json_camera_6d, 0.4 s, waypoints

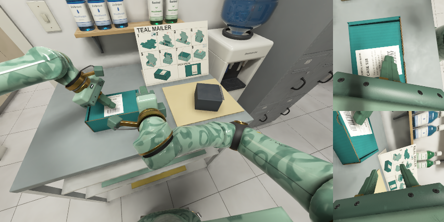R -73 -45 403, -27 -53 81, -7 -82 -56, 55. L -220 -23 480, 43 49 76, -3 85 -53, 0. Base. Head -8 50. Camera 455, 0 -64 -77
{"right": {"position": [-0.073, -0.045, 0.403], "rotation": [-0.961, 0.208, -0.180, -0.073, -0.825, -0.561], "gripper": 0.055}, "left": {"position": [-0.220, -0.023, 0.480], "rotation": [0.903, -0.201, -0.379, -0.033, 0.848, -0.529], "gripper": 0.000}, "base": [0.000, 0.000, 0.000], "head": [-0.139, 0.871]}

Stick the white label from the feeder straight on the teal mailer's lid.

{"right": {"position": [-0.073, -0.044, 0.403], "rotation": [-0.962, 0.207, -0.179, -0.073, -0.825, -0.561], "gripper": 0.055}, "left": {"position": [-0.220, -0.010, 0.480], "rotation": [0.902, -0.197, -0.384, -0.041, 0.847, -0.530], "gripper": 0.015}, "base": [0.000, 0.000, 0.000], "head": [-0.138, 0.871]}
